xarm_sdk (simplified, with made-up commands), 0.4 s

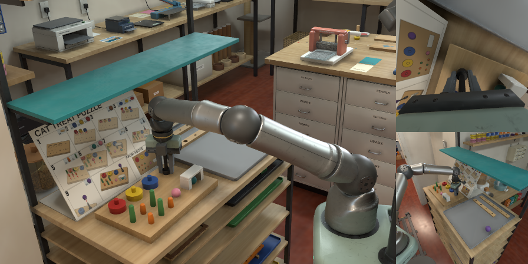R 628 -92 43, 0 0 -100, -100 -7 0, 26. Base. Camera 192 1165 832, 22 -87 -44, -97 -22 -5
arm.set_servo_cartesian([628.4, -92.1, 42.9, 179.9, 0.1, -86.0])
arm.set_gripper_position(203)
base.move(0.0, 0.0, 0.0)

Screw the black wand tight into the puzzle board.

arm.set_servo_cartesian([628.5, -93.2, 43.8, 180.0, 0.0, -134.4])
arm.set_gripper_position(0)
